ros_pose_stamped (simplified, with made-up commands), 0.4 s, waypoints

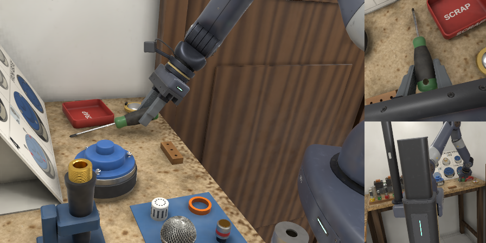R 480 -257 42, 53 22 -82, 38 -93 -1, 32. Camera 401 496 392, -1 -91 -42, -99 -3 11
pose: {position: {x: 0.4802, y: -0.2565, z: 0.0424}, orientation: {x: -0.936, y: -0.183, z: -0.295, w: 0.061}}
gripper: {position: 0.0319}

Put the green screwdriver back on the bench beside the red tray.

pose: {position: {x: 0.4744, y: -0.2586, z: 0.0167}, orientation: {x: -0.936, y: -0.184, z: -0.293, w: 0.059}}
gripper: {position: 0.0275}
